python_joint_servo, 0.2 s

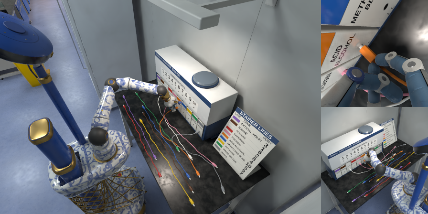R joints -58 63 -79 98 -96 -56 -45, 645 98 900, 45 3 -89, -89 -5 -45, 15, tips 0 28 101, 8 5 144, -8 4 145. Torso joints 481. Base. Camera 114 -739 1892, 31 64 -70, 88 -47 -3
arm.servo_j([-1.017, 1.104, -1.371, 1.709, -1.682, -0.978, -0.786])
arm.gripper.move(0.015)
arm.move_thumb(0.000, 0.028, 0.101)
arm.move_index(0.008, 0.005, 0.144)
arm.move_middle(-0.008, 0.004, 0.145)
torso.move(0.481)
base.move(0.000, 0.000, 0.000)

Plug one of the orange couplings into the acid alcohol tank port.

arm.servo_j([-1.010, 1.108, -1.367, 1.703, -1.678, -0.974, -0.787])
arm.gripper.move(0.000)
arm.move_thumb(0.000, 0.028, 0.100)
arm.move_index(-0.006, -0.001, 0.135)
arm.move_middle(0.006, 0.000, 0.137)
